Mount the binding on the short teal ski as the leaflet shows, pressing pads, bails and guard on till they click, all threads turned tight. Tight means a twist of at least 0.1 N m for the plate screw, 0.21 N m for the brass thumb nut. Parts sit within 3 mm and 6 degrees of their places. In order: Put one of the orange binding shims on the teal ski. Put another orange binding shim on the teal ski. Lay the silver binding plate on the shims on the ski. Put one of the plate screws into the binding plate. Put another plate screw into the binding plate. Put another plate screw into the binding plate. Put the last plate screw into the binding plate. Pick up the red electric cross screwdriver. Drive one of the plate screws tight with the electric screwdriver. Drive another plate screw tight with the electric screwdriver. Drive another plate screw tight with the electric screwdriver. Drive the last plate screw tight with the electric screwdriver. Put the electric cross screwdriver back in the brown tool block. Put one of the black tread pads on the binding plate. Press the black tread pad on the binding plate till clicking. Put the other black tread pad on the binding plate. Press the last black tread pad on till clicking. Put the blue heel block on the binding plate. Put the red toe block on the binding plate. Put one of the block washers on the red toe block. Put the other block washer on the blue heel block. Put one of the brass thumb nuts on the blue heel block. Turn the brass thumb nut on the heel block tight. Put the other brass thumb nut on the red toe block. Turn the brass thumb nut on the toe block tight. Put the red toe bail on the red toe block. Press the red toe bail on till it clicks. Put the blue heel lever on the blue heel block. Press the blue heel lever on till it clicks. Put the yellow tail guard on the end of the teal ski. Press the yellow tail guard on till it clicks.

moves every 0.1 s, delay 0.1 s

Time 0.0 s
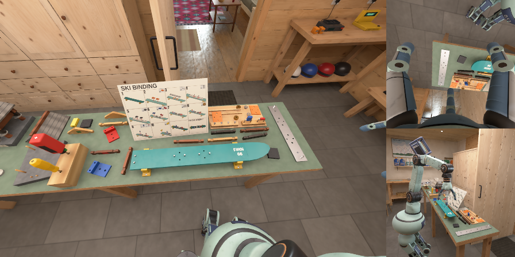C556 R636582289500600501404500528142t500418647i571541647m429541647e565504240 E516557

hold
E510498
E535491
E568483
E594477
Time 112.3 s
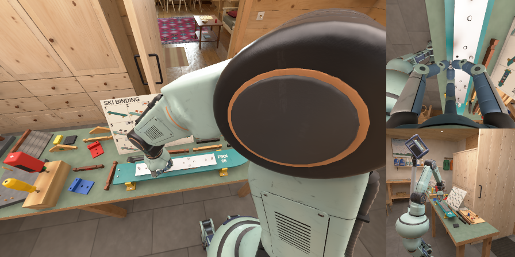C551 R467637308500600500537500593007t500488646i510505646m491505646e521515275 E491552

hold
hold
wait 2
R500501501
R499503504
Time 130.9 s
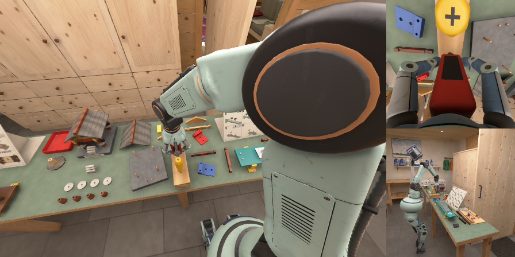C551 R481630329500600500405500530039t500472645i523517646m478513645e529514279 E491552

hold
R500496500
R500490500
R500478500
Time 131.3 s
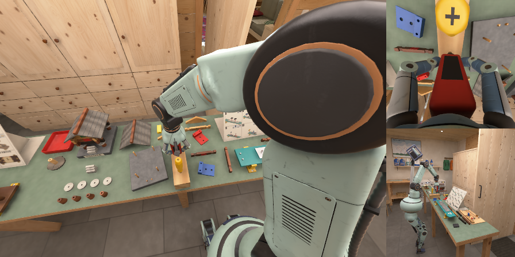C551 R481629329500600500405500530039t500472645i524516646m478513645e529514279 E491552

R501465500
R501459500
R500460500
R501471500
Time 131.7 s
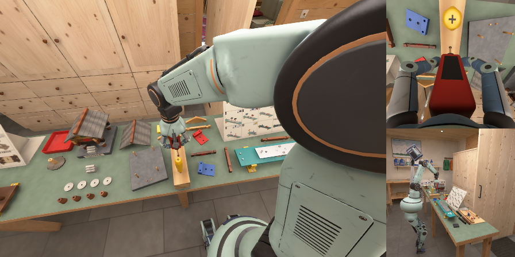C551 R481614329500600500405500530039t500472645i524516646m479513645e533511274 E491552

R504484500500501500500
R517493502500505500500i454468452m545475457
R531497503500508500500
R544499504500511500500
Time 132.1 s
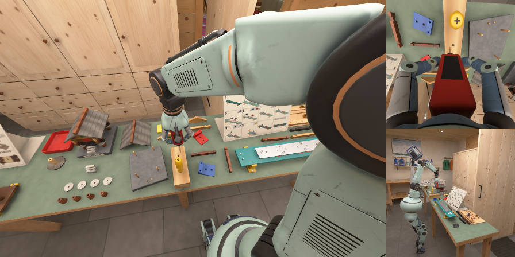C551 R487608330500600500406500534039t500472645i524516646m479513645e537509270 E491552

R551499505500512500500
R553498505500513500500
R554498505500514499500
R554499505500514499500
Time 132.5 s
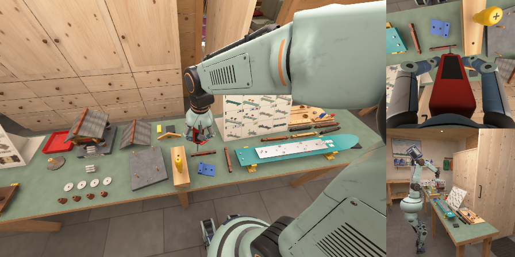C551 R508608332499600500414499551039t500472645i524516646m479513645e545506264 E491552

R555499506500514499500
R554498505500513499500
R555498505500513499500
R554499505500514500500
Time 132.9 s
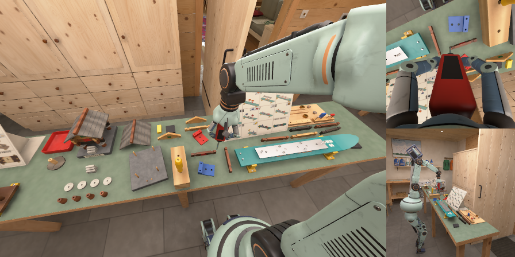C551 R532607334499600500426499567039t500472645i524516646m479513645e549505259 E491552

R554499506500514500500
R555499506500514499500
R555498506499514499500
R555498506499513499500
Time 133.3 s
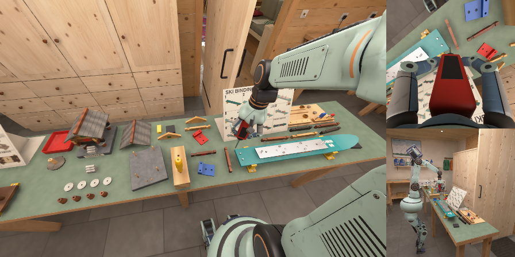C551 R555607337498600500442499581039t500472645i524516646m479513645e551504259 E491552

R555499506500513499500
R554499506500514499500
R554499506500514499500i453467451m544474458
R555499506500514499500
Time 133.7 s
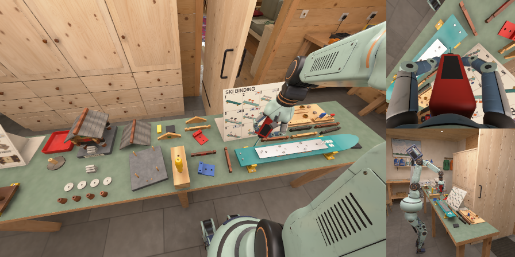C551 R579607339498600500459499591039t500472645i524516646m479513645e554506264 E491552

R555499506500514499500
R554499506500513499500
R551500506500512500500
R541503505500510500500
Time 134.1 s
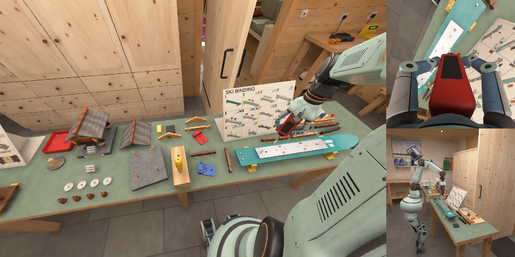C551 R602607341498600500478499598039t500471645i524515646m479513645e561508272 E491552

R529506503500507499500
R515507501500504499500
R504506501
R500504501
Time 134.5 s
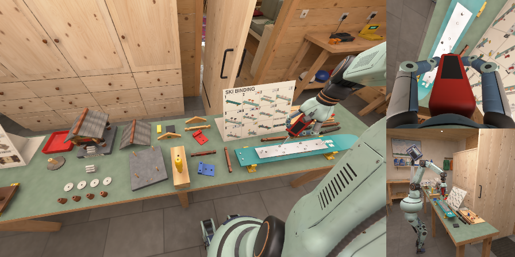C551 R613610342498600500487499599039t500471645i524515646m479513645e567511278 E491552

hold
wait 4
Rm544475459
R500500499
hold
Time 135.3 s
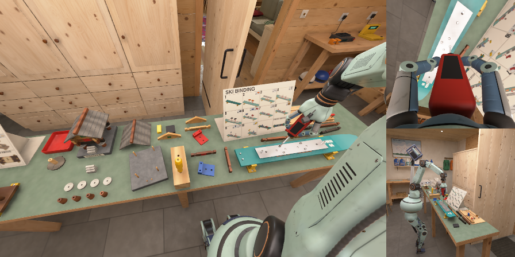C551 R612610343498600501487499599039t500471645i524515646m480513645e567511278 E491552

hold
hold
R500500501
R501501502499500500500
R502502502
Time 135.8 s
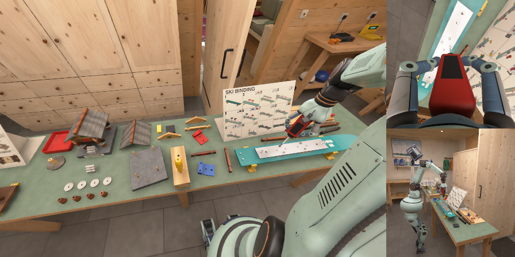C551 R613611343498600500487499599039t500471645i525515646m480513645e567511278 E491552

R502502502
R501501501500500501500m543474460
hold
hold
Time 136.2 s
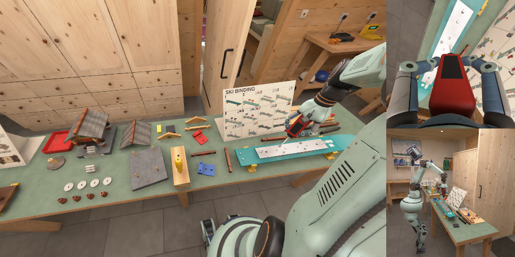C551 R613612343497600500487500599039t500471645i525515646m480513645e569512280 E491552

hold
R500500500
R501501500
R501501499
R500501499
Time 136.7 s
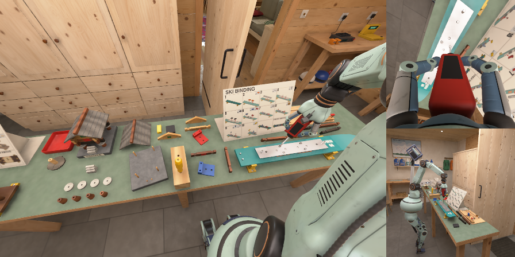C551 R613613343497600500487500599039t500471645i525515646m480513645e569512280 E491552

R500502500
R500502500
R500499500
hold
hold
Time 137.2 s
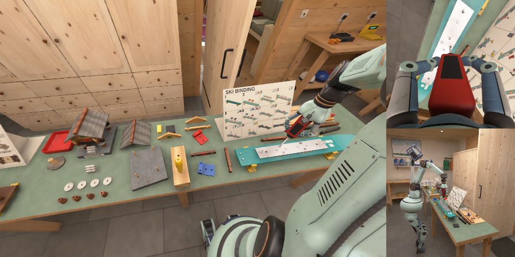C551 R613613343497600500487500599039t500471645i525515646m480513645e569513280 E491552

hold
hold
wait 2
R500501500
R500503500
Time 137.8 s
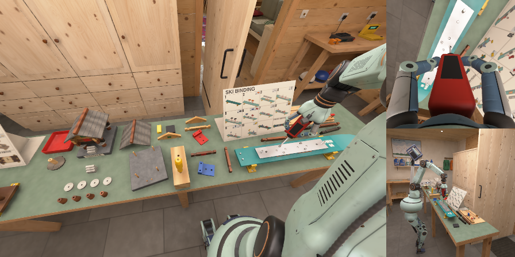C551 R613613343497600500487500599039t500471645i525515646m480513645e569513280 E491552

R500504500t500542473i453468450m543474461
R500504500500501500500
R500505500
hold
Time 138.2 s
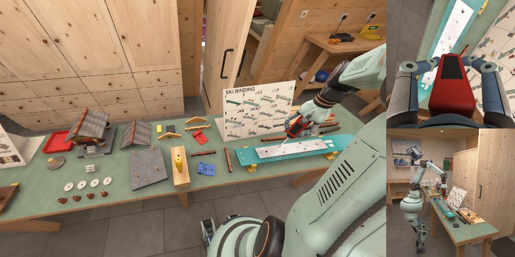C551 R614613344497600500488500599039t500471645i524515646m480513645e569513280 E491552

hold
R500505500500501500500
hold
hold
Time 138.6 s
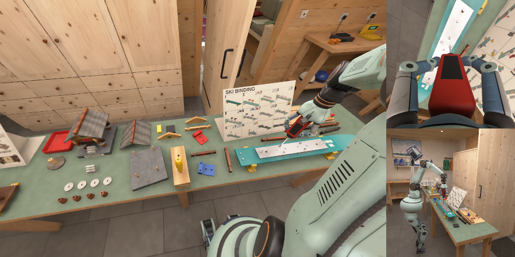C551 R614613344498600500488500599039t500471645i524515646m480513645e569513280 E491552

hold
hold
R500505500500501500500
hold
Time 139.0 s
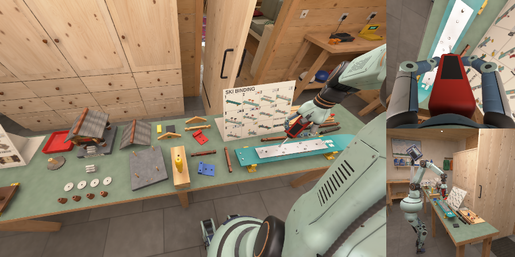C551 R614614344498600500489500599039t500471645i524515646m480513645e569513280 E491552

hold
hold
R500505500499501500500m542474462
hold
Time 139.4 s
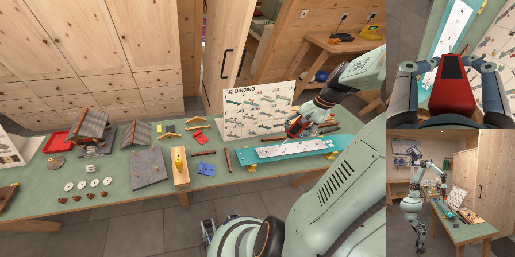C551 R614614344498600500489500599039t500471645i524515646m480513645e569513280 E491552

R500505500500501500500
hold
hold
hold
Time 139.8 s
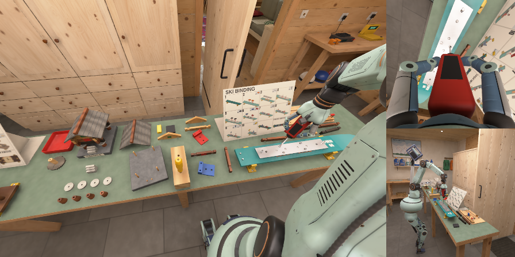C551 R614614344498600500491500600039t500471645i524515646m479513645e569513280 E491552

R500505500500501500500
hold
hold
R500505500
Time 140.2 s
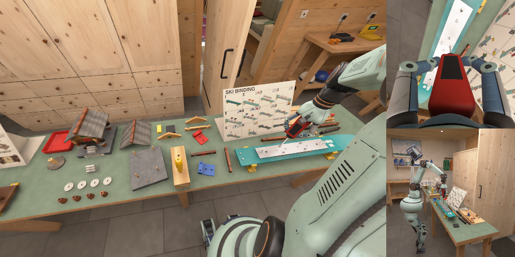C551 R614614344498600500492500600039t500471645i524515646m479513645e569513280 E491552

hold
R500505500500501500500
hold
hold
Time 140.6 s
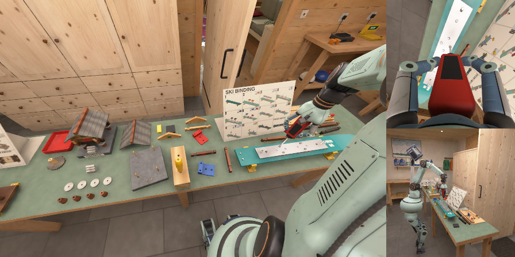C551 R614614344498600500492499600039t500471645i524515646m479513645e569513280 E491552

R500505500
R500505500499501500500
hold
hold
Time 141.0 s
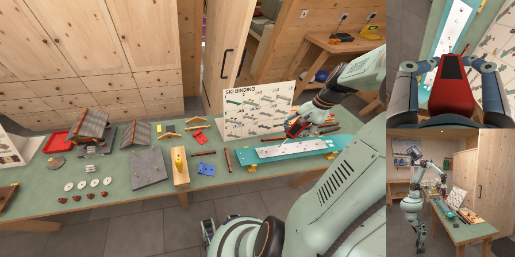C551 R613614344498600500493500600039t500471645i524515646m479513645e569513281 E491552

hold
R500505500500501500500i453468449m542474463
hold
hold
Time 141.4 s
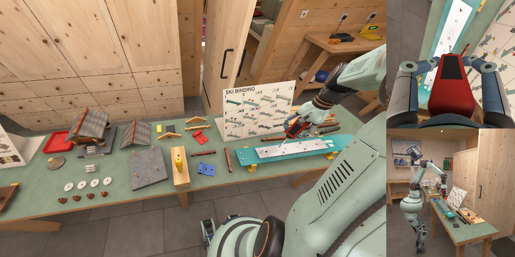C551 R614615344498600500494500600039t500471645i524515646m479513645e569513281 E491552

R500505500
R500499500
Ri449471450m537471465
Ri446474450m532468467
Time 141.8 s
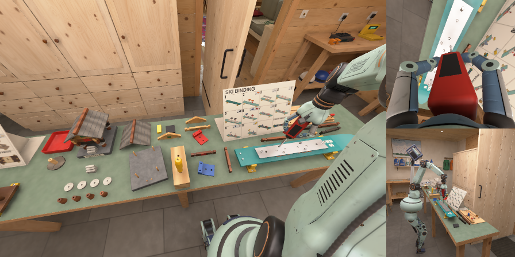C551 R614615343498600499493500600040t500472645i533509646m489517643e569513281 E491552

Rt501541473i442478449m526465469
Rt501540474i439480450m521462471
hold
R499498500501499501500t501540474i439481449m521461470
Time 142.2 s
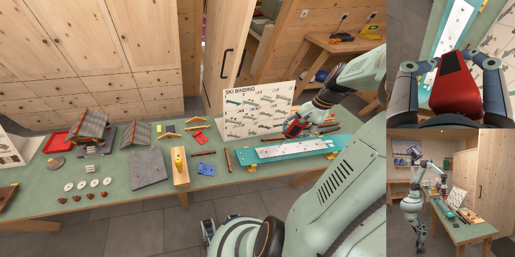C551 R614615343499600499492501600041t500473644i536507646m493519643e569513281 E491552

R499498501501496501500t501540474i438481448m521460470
R499498501501493501500t501540474i438481445m521459469
R500498500501490500500t502540474
R500497500501488500500t502540474i439480444m523459467
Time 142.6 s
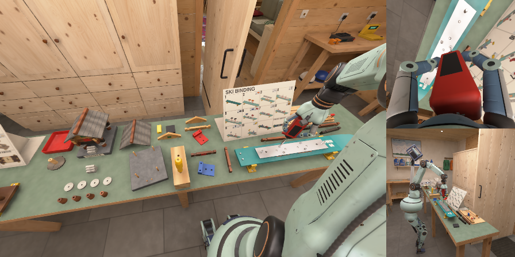C551 R613615344498600499481500598039t500473645i533511646m489517644e569513281 E491552

R500496500500488501500t502540474i441479446m525460466
R500496500500493501500t502541474i444477447m528461465
R501495500500497501500t502541473i449473450
Rt502541473m532464465
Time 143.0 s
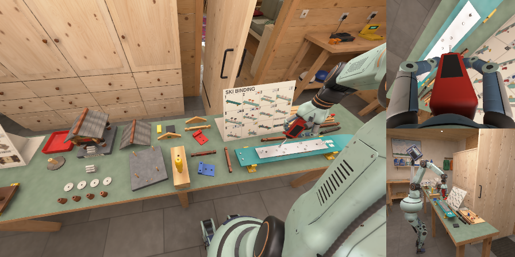C551 R613614344499600499465500594037t500472645i523517644m482514645e569513280 E491552

Rt502542473
Rt502542473i452472451
Rt502542472
R501495499500502500500t502542472
R501495499500500500500t502542472m532465465
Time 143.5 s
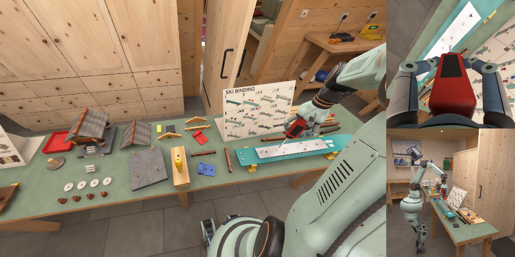C551 R613614344498600499464500593037t500471645i521517644m482513645e569513280 E491552

R501494499500497500500t502542472
R502493499499496500500t502542472i453471452
R502492498499497500500t500542473i457468457m543475456
R501492498500499500500
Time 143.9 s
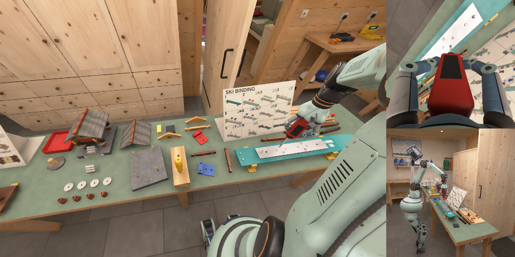C551 R614614344499600499457501590037t500471645i518519644m479511646e569513280 E491552

hold
R500496499
hold
hold
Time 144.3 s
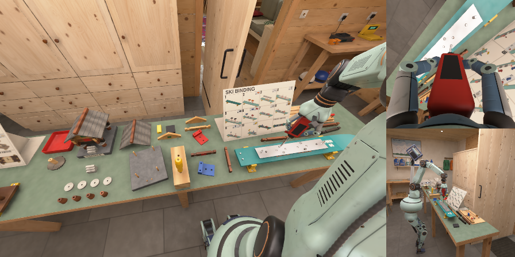C551 R614612344499600499457500590036t500471645i519518644m480512645e569512280 E491552

R500499499499500500500
R499498497499502500500
R500496493499508501500
R501495487500514501500
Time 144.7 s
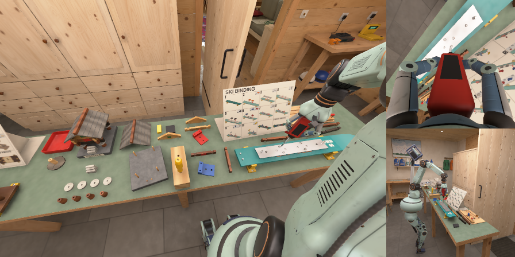C551 R614612343499600498460501592036t500471645i519518644m480512645e569513280 E491552

R501497483500517500500
R501499483500517500500
R501499488500512500500
R501499494500507500500
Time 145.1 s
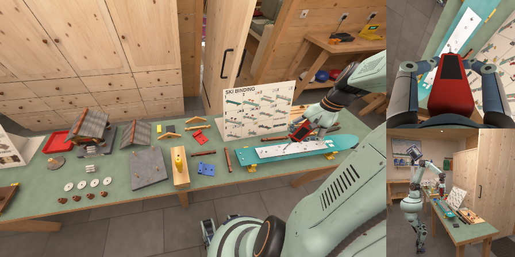C551 R615611336498600499483501598036t500471645i519518644m480512645e567511276 E491552

R500499497499503500500
hold
R500499500500500500500
hold
hold
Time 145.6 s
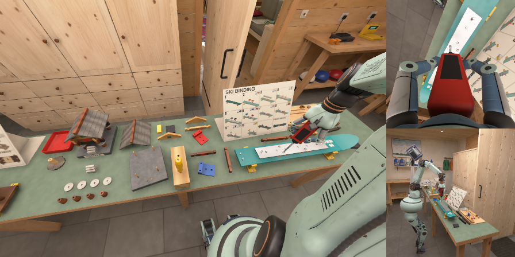C551 R615611335498600498487501599036t500471645i519518644m480512645e567510275 E491552

hold
R500500500501500499500
R500501500501500497500
R500501500
R500501500
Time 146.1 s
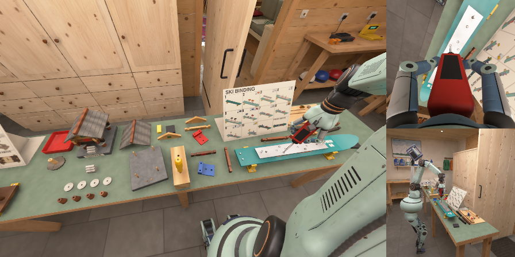C551 R615612335500600499487501599036t500471645i519518644m480512645e566510275 E491552

R500502500
R500502500
R500501500
R500501500
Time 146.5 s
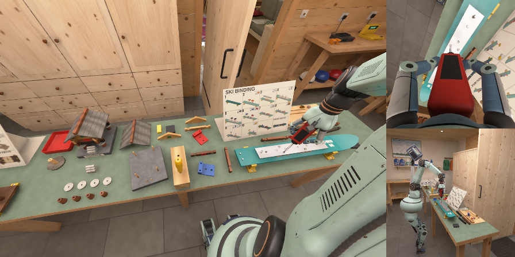C551 R615613335500600499487501599036t500471645i519518644m480512645e567510275 E491552

R500502500
R500499500
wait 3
Ri457469457m542474457
hold
hold
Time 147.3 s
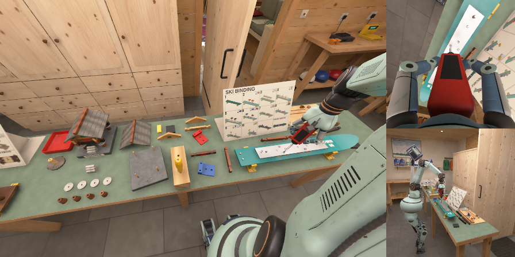C551 R615613335500600499487501599036t500471645i519518644m480512645e567510275 E491552

R500502500
R500504500500501500500
R500506499
hold
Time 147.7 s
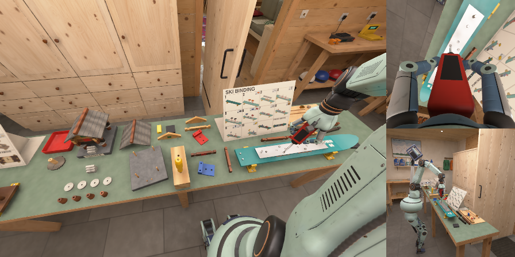C551 R615613335500600499487501599036t500471645i518519644m480511645e567510276 E491552

R500505500
R500505500500501500500
hold
hold
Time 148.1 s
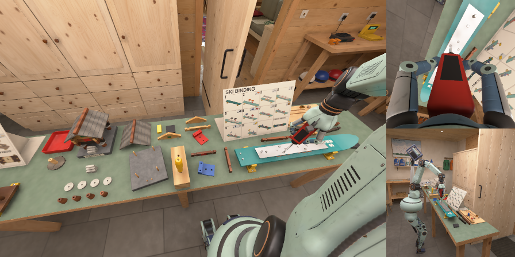C551 R615613335500600499488501599036t500471645i518519644m479511645e567510275 E491552

Ri459467458m544476458
hold
R500504500500501500500
hold
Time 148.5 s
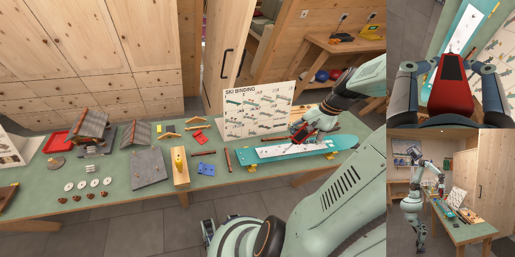C551 R615614335500600500489500599036t500471645i518519644m480511645e567510275 E491552

R500505500
hold
R499505500500501500500
hold
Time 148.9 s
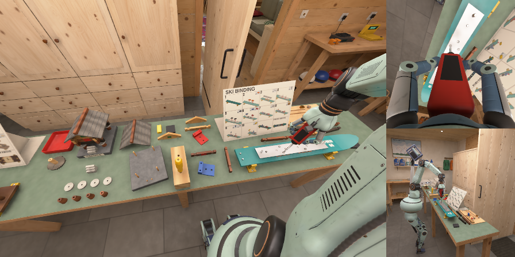C551 R615614335500600500489500599036t500471645i518519644m480511645e567510276 E491552

hold
hold
R500504500500501500500
hold
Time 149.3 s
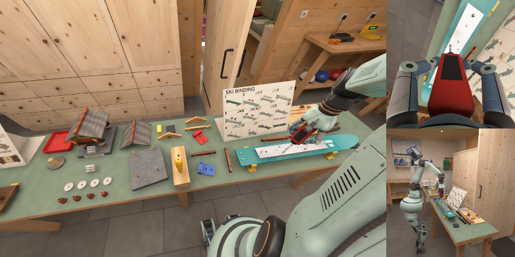C551 R615614335501600500490500600036t500471645i518519644m480511645e567510276 E491552

R500505500
hold
R500505499500501500500
hold
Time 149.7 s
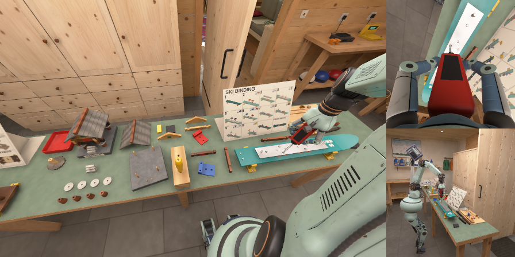C551 R615614335501600500491500600036t500471645i518519644m480511645e567510276 E491552

hold
hold
R500504500500501500500
hold
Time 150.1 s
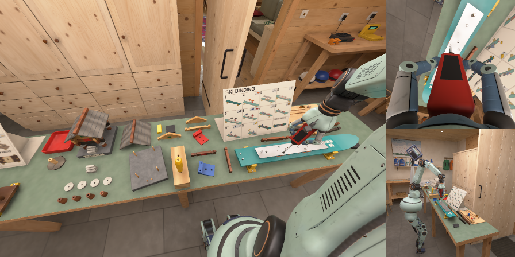C551 R615614335501600500492500600036t500471645i518519644m480511645e567510275 E491552

R500505500
hold
hold
R501504500500501500500
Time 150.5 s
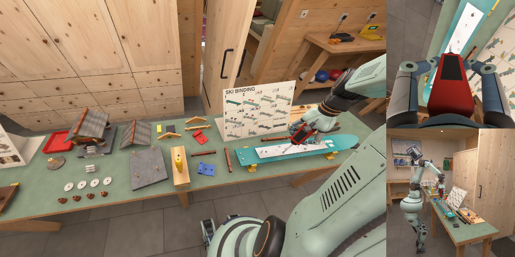C551 R615614335501600500493500600036t500471645i518519644m480511645e567510276 E491552

R501505500
Rt500542472i459466457m544477458
R500504500500501500500
hold
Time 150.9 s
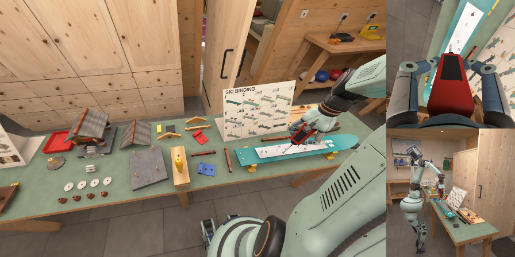C551 R615615335501600500493500600036t500471645i518519644m480511645e567510276 E491552

R500504500
R500505500
hold
R500499500
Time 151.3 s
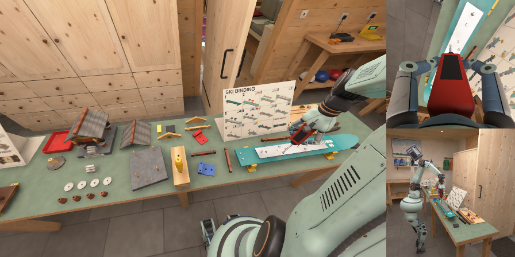C551 R615615335501600500494500600036t500471645i519518644m481512645e567510276 E491552

Ri456468457m541475460
Ri454469455m538473461
Ri450472454m534471463
Rt500540473i445475453m528468465
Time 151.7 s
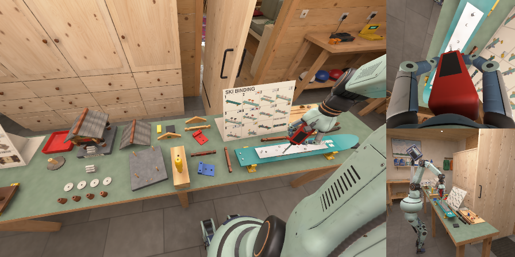C551 R615615335500600500493500600038t500472645i530513645m491518643e567510275 E491552

Rt500540474m526466466
R500499500501501499500i443476453
R500499500501498499500
R501499500500495500500t501540474i443477450m526465466
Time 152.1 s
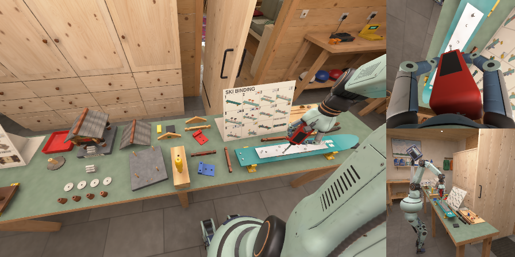C551 R615615335500600500492500600038t500473644i531513645m492517643e567510276 E491552

R501498500500492500500t501540474i442476448m526464466
R501497500501491499500
R501496500501494499500
R501495500500498499500t501540474i446474450m531465463
